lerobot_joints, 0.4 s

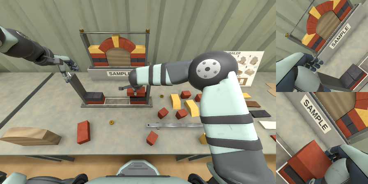R joints 130 -5 49 90 49 -3 4, 558 19 143, 0 -1 -100, 100 1 0, 52, tips 13 7 105, 18 72 105, 3 72 105, -11 72 102. L joints 162 51 46 101 70 -18 -46, 495 321 332, 1 0 -100, -100 1 -1, 75, tips 13 5 105, 18 -82 105, 3 -83 105, -11 -83 102. Torso joints 724. Base. Head 0 48. Camera 135 3 605, 67 0 -74, 0 -100 0
{"right_j1.pos": 129.9, "right_j2.pos": -5.1, "right_j3.pos": 48.9, "right_j4.pos": 89.9, "right_j5.pos": 48.5, "right_j6.pos": -2.7, "right_j7.pos": 4.4, "right_grip.pos": 65, "right_thumb_x.pos": 12.6, "right_thumb_y.pos": 7.2, "right_thumb_z.pos": 104.6, "right_index_x.pos": 17.6, "right_index_y.pos": 71.9, "right_index_z.pos": 105.4, "right_middle_x.pos": 3.2, "right_middle_y.pos": 72.2, "right_middle_z.pos": 105.4, "right_ring_x.pos": -10.5, "right_ring_y.pos": 72.5, "right_ring_z.pos": 102.2, "left_j1.pos": 161.7, "left_j2.pos": 50.6, "left_j3.pos": 45.9, "left_j4.pos": 100.5, "left_j5.pos": 69.9, "left_j6.pos": -17.7, "left_j7.pos": -45.8, "left_grip.pos": 93, "left_thumb_x.pos": 12.8, "left_thumb_y.pos": 4.6, "left_thumb_z.pos": 104.7, "left_index_x.pos": 17.8, "left_index_y.pos": -82.4, "left_index_z.pos": 105.2, "left_middle_x.pos": 2.9, "left_middle_y.pos": -82.8, "left_middle_z.pos": 105.5, "left_ring_x.pos": -11.0, "left_ring_y.pos": -83.0, "left_ring_z.pos": 102.1, "t1.pos": 724.0, "forward.pos": 0.0, "left.pos": 0.0, "turn_left.pos": 0.0, "pan.pos": 0.0, "tilt.pos": 47.9}

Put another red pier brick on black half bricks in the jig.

{"right_j1.pos": 128.7, "right_j2.pos": -5.1, "right_j3.pos": 47.7, "right_j4.pos": 88.4, "right_j5.pos": 47.5, "right_j6.pos": -2.3, "right_j7.pos": 3.3, "right_grip.pos": 46, "right_thumb_x.pos": 13.2, "right_thumb_y.pos": 36.2, "right_thumb_z.pos": 99.2, "right_index_x.pos": 17.6, "right_index_y.pos": 56.4, "right_index_z.pos": 103.8, "right_middle_x.pos": 3.2, "right_middle_y.pos": 62.7, "right_middle_z.pos": 103.9, "right_ring_x.pos": -10.5, "right_ring_y.pos": 67.6, "right_ring_z.pos": 102.1, "left_j1.pos": 161.8, "left_j2.pos": 50.7, "left_j3.pos": 45.9, "left_j4.pos": 100.7, "left_j5.pos": 69.9, "left_j6.pos": -17.7, "left_j7.pos": -45.8, "left_grip.pos": 93, "left_thumb_x.pos": 12.9, "left_thumb_y.pos": 5.1, "left_thumb_z.pos": 104.6, "left_index_x.pos": 17.7, "left_index_y.pos": -82.0, "left_index_z.pos": 105.1, "left_middle_x.pos": 2.9, "left_middle_y.pos": -83.0, "left_middle_z.pos": 105.5, "left_ring_x.pos": -11.0, "left_ring_y.pos": -83.2, "left_ring_z.pos": 102.1, "t1.pos": 724.2, "forward.pos": 0.0, "left.pos": 0.1, "turn_left.pos": 0.0, "pan.pos": -0.1, "tilt.pos": 47.9}
